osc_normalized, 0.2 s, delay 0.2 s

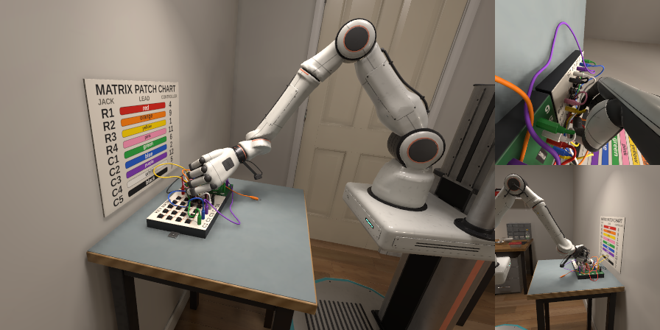R 749 -13 58, 84 -13 -53, 16 99 0, 0, tips 23 54 155, 26 78 158, 9 64 89, -14 61 79, -31 59 72. Base. Camera 557 677 413, 0 -94 -34, -100 -3 9

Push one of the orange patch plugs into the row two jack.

[-0.022, -0.006, 0.062, -0.017, 0.123, -0.006, 0.97, 0.001, -0.028, -0.002, -0.004, 0.031, -0.002, 0.000, -0.003, 0.008, 0.001, -0.004, 0.007, -0.002, -0.003, 0.006, 0.000, 0.000, 0.000]
